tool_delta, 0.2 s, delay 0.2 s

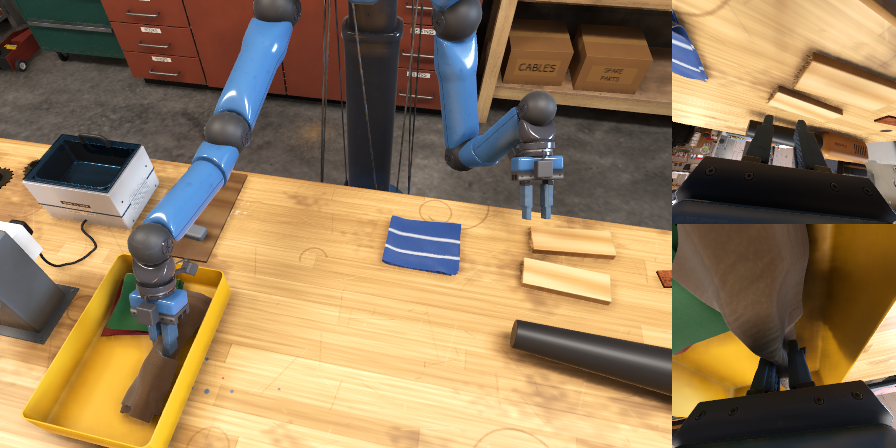R -373 871 401, -7 88 -46, 97 -6 -25, 16. L 402 814 666, 1 70 -71, 100 0 2, 30. Camera 1799, -3 78 62, 100 4 0

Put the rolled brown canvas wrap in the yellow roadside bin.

R508501514500501500493 L499499501500500500500
